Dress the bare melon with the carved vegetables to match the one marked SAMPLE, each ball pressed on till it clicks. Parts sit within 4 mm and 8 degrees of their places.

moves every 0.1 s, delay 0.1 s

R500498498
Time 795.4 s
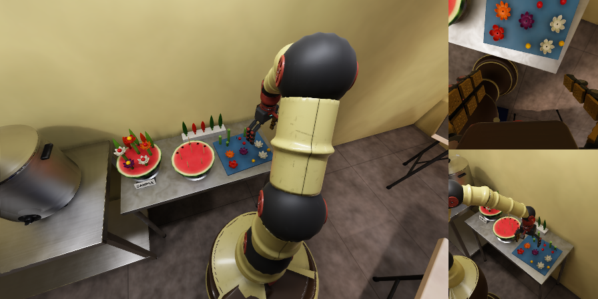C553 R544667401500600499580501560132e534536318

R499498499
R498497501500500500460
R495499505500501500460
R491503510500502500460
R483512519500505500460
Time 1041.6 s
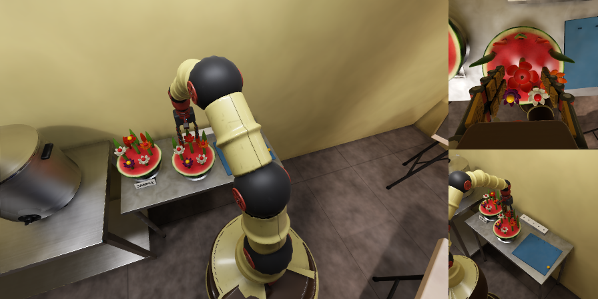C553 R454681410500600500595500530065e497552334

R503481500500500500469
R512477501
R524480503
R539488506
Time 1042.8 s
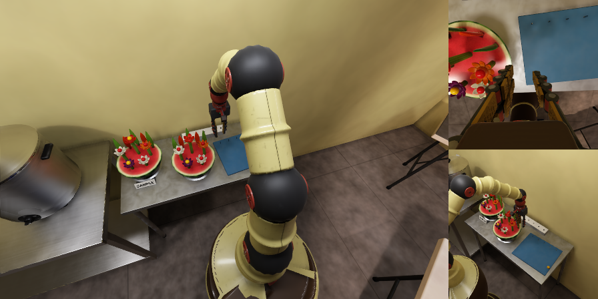C553 R499679418499600500595501530034e518548336

R550517507
R549518507
R549518507
R548519506
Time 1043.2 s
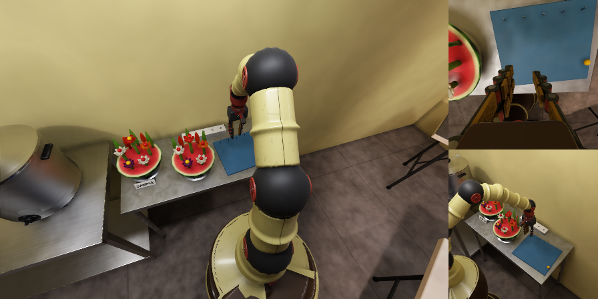C553 R520687422499600500595501530034e527553341

R548521506
R547522506
R546523506
R545524506
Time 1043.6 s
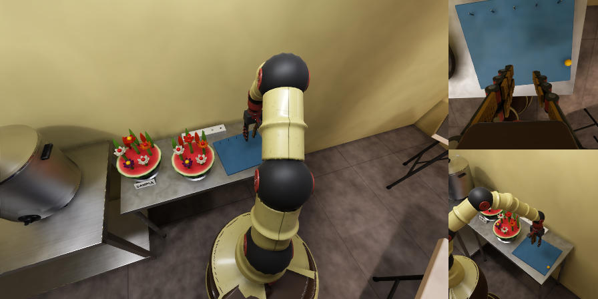C553 R540697425499600500595501530034e536559348

R545526506
R544528506
R541531506
R537534505
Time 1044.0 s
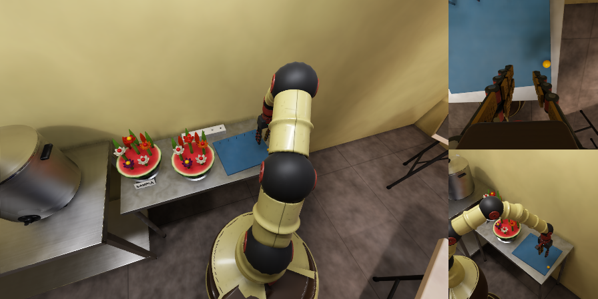C553 R559710428499600499595501530034e546569355

R531535504
R519528502
R509519500
R502509500
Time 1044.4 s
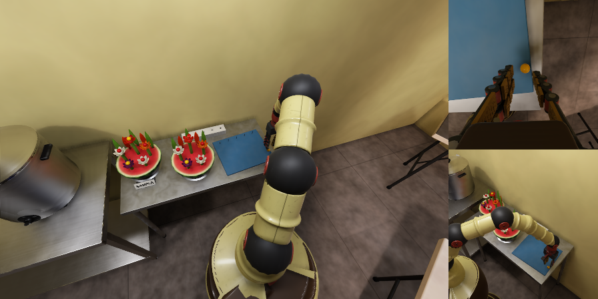C553 R570724430499600499595501530034e552579359

R499503499
R499499499
hold
hold
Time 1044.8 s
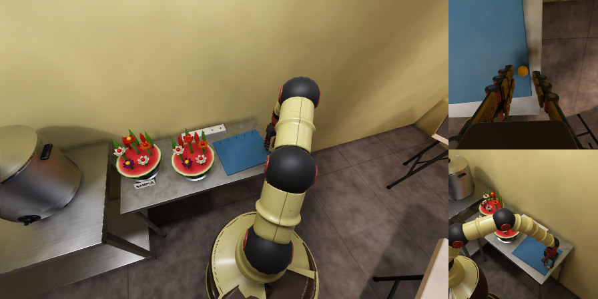C553 R571726430499600500595500530034e552580360

hold
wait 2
R498498498
hold
hold
